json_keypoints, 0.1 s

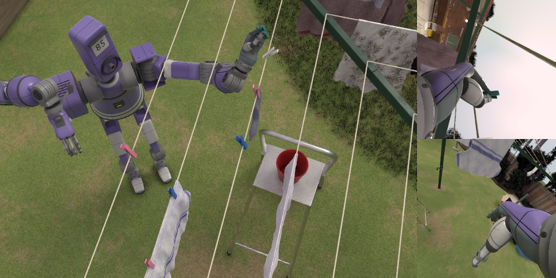R 361 -193 1478, 0 0 -100, 100 0 0, 96, tips 15 -12 123, 21 106 124, 4 106 125, -13 107 122. L 397 552 1759, 27 36 89, 79 -61 1, 0, tips 13 -38 123, 17 -55 125, 7 -45 64, -10 -43 56. Camera 1288 44 3038, -42 13 -90, 38 92 -4
{"right": {"points": [360.9, -192.8, 1598.1, 303.0, -192.7, 1478.1, 419.0, -192.8, 1478.2], "thumb": [14.9, -12.0, 123.1], "index": [21.1, 105.6, 124.2], "middle": [3.9, 106.3, 125.3], "ring": [-12.6, 106.7, 121.6]}, "left": {"points": [364.4, 509.6, 1651.8, 404.6, 546.2, 1759.2, 388.8, 558.5, 1759.1], "thumb": [13.3, -37.6, 123.2], "index": [16.7, -55.5, 124.9], "middle": [6.7, -44.6, 63.8], "ring": [-10.0, -42.6, 56.1]}}

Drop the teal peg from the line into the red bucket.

{"right": {"points": [361.7, -192.7, 1597.9, 303.8, -192.6, 1477.9, 419.8, -192.6, 1477.9]}, "left": {"points": [382.0, 518.7, 1613.4, 423.4, 553.6, 1720.9, 407.2, 566.1, 1721.1], "thumb": [21.1, -75.7, 101.3], "index": [24.5, -17.3, 99.9], "middle": [6.7, -45.0, 63.2], "ring": [-9.9, -42.6, 56.0]}}
